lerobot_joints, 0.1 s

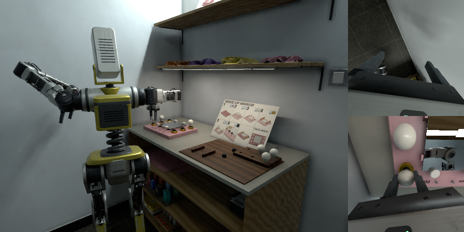R joints 80 55 -82 79 -96 88 84, 506 -358 88, 0 0 -100, -87 -50 0, 40. L joints 139 44 -144 122 -84 75 -48, 393 286 168, 12 32 -94, 94 -34 0, 110. Torso joints 384. Base. Camera -1125 61 493, 91 -34 -22, -35 -94 -1
{"right_j1.pos": 79.8, "right_j2.pos": 55.2, "right_j3.pos": -82.2, "right_j4.pos": 79.4, "right_j5.pos": -95.8, "right_j6.pos": 88.3, "right_j7.pos": 83.8, "right_grip.pos": 36, "left_j1.pos": 138.7, "left_j2.pos": 44.3, "left_j3.pos": -143.6, "left_j4.pos": 121.9, "left_j5.pos": -84.1, "left_j6.pos": 74.6, "left_j7.pos": -48.0, "left_grip.pos": 100, "t1.pos": 383.9, "forward.pos": 0.0, "left.pos": 0.0, "turn_left.pos": 0.0}

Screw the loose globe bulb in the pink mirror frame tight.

{"right_j1.pos": 79.5, "right_j2.pos": 55.2, "right_j3.pos": -82.4, "right_j4.pos": 79.5, "right_j5.pos": -95.9, "right_j6.pos": 88.0, "right_j7.pos": 114.0, "right_grip.pos": 33, "left_j1.pos": 138.5, "left_j2.pos": 44.3, "left_j3.pos": -143.7, "left_j4.pos": 121.9, "left_j5.pos": -84.4, "left_j6.pos": 74.4, "left_j7.pos": -47.8, "left_grip.pos": 100, "t1.pos": 385.8, "forward.pos": 0.0, "left.pos": 0.0, "turn_left.pos": 0.0}
